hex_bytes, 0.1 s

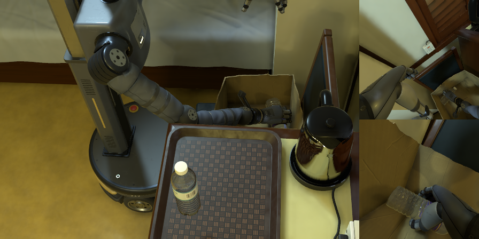R 222 1700 1217, 26 92 29, 94 -31 14, 67, tips 15 12 125, 21 96 126, 4 92 126, -13 82 122, -27 94 107. L 146 1065 1185, 0 100 0, -99 0 13, 96, tips 15 12 123, 21 -106 124, 4 -106 125, -13 -107 122, -28 -104 102. Camera 2189, -9 81 59, 99 11 0

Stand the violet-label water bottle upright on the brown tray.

8008008008008008006688008BE7F480179F80E8007CA80C800800800800800800800800800800800800000800800800800800800800800800800800800800800800
